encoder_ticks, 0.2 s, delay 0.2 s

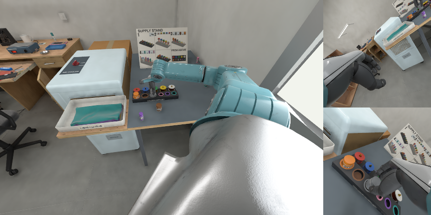R joints 9 73 -8 103 38 -69 67, 461 -549 62, 3 0 -100, 71 -71 2, 26, tips 15 25 124, 22 66 126, 4 66 125. L joints 83 82 -89 140 48 -38 40, 418 218 147, 20 -14 -97, -80 55 -25, 32, tips 15 -23 124, 21 -70 125, 4 -70 125. Torso joints 307. Base. Head -59 46. Camera 110 -69 523, 36 -60 -72, -86 -51 0
2148,2884,1953,3215,2484,1266,2812,26,15,25,124,22,66,126,4,66,125,2997,2980,1034,3636,2600,1610,2504,32,15,-23,124,21,-70,125,4,-70,125,307,0,0,2048,1376,2570

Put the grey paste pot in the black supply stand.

2148,2876,1948,3209,2474,1272,2812,10,15,34,123,21,59,124,4,64,124,2997,2980,1034,3636,2600,1610,2504,31,15,-23,124,21,-71,125,4,-70,125,307,0,0,2048,1378,2570
